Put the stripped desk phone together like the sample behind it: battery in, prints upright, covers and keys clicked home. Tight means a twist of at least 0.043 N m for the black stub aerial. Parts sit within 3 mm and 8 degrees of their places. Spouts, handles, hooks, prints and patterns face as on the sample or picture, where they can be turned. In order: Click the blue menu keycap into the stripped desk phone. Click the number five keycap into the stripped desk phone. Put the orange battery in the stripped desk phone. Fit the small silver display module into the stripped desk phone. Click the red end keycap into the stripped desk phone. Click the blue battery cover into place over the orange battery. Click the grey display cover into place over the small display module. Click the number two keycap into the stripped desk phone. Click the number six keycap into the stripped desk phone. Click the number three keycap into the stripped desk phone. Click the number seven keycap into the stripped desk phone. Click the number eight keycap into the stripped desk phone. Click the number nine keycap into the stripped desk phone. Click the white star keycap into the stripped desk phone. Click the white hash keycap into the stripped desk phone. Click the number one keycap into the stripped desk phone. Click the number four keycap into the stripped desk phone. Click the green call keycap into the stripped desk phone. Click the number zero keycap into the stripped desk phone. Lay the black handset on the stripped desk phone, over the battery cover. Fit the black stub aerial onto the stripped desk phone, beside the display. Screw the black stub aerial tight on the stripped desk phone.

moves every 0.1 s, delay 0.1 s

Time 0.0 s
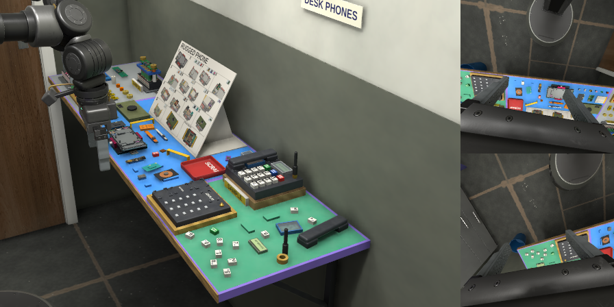C527 R431647533500600500462500592110e375569505 L391640639500600500461500592110e338554682

hold
R500498500 L500498500
R500493500e500493500 L500493500e500493500
R500486500e500486500 L500486500e500486500
R499479500e500480500 L499479500e500480500
R499475500e499477501 L499475501e498477500
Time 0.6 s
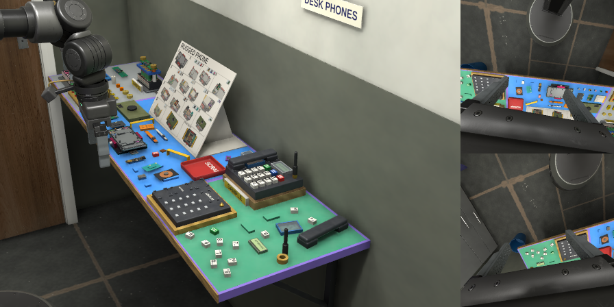C527 R432644533500600500462500592110e375567505 L391637639500600500461500592110e338551681

R500472501e499475502 L500473501e498476499
R500475501e500476501 L500475500e499477500
R500478500e500478500 L500478500e500478500
R500479500e500478500 L500479500e500478500
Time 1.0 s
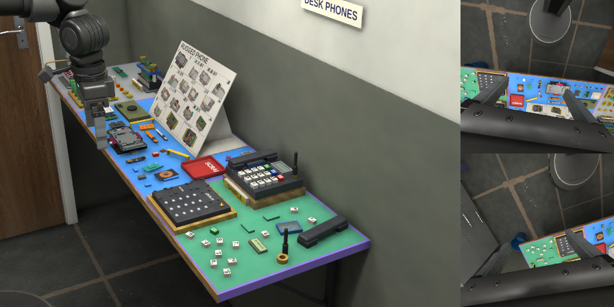C527 R431634533500600500462500592110e375557505 L391627639500600500461500592110e337542681

R500478500e500478500 L500478500e500478500
R499478500e500478500 L499478500e500478500
R499478500e500478499 L499478500e501478500
R500478500e500478500 L500478501e501478500
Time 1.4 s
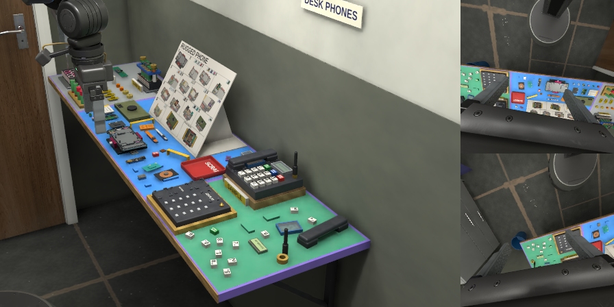C527 R431624533500600500462500592110e375546505 L391617639500600500461500592110e337531681

R500478500e500478500 L500479500e500478500
R500479500e500478500 L500479500e500478500
R500478501e500478500 L500478500e500478500
R500480501e501480499 L500480500e502479501
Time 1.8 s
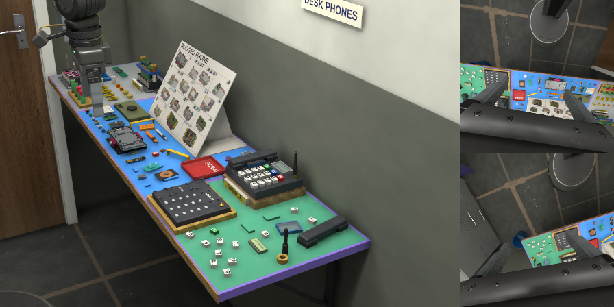C527 R431616533500600500462500592110e375539505 L391609639500600500461500592110e338524681

R500486500e502484497 L499486501e503482501
R500494500
R500499500
L501500500
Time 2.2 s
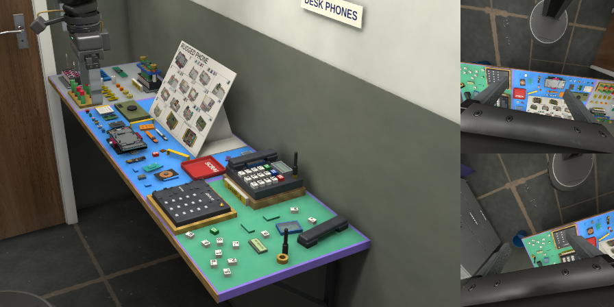C527 R431610533500600500462500592110e375532505 L391603639500600500461500592110e338517682

hold
hold
L499499500
B500500498
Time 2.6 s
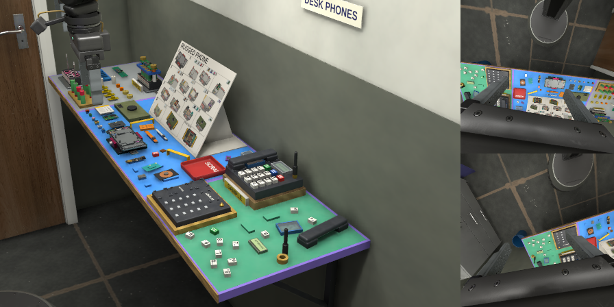C527 R431610533500600500462500592110e375533505 L391603639500600500461500592110e338517682

B500500491
B500500479
R499500499 B500500468
B500500457
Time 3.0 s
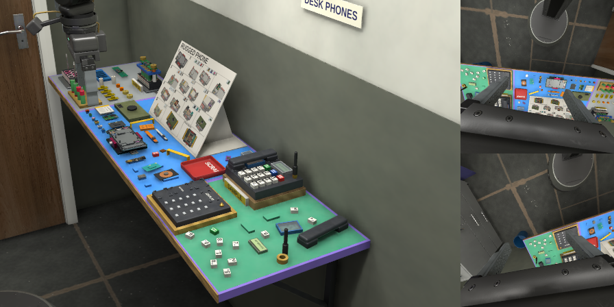C527 R428610528500600500465500594110e369533501 L392603635500600500465500594110e342517679

R498500497 L499499498 B500500448
B500500440
L500500499 B500500433
B500500428
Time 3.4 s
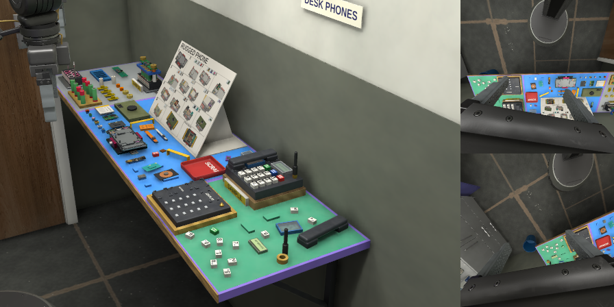C527 R414610510500600500479500598110e353533492 L394603621500600500479500598110e349517673

R499499500 B500500425
B500500423
L499499500 B500500422
B500500423
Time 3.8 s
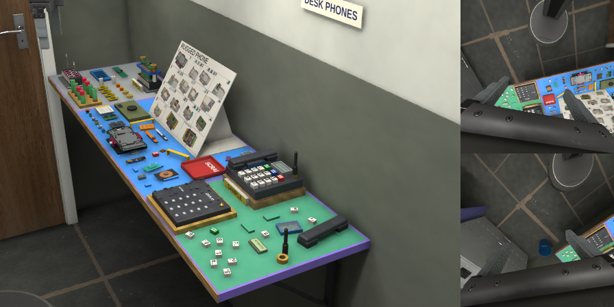C527 R387610486500600500501500600110e324533483 L392603599500600500501500600110e361517660

B500500426
B500500432
B500500437
B500500445
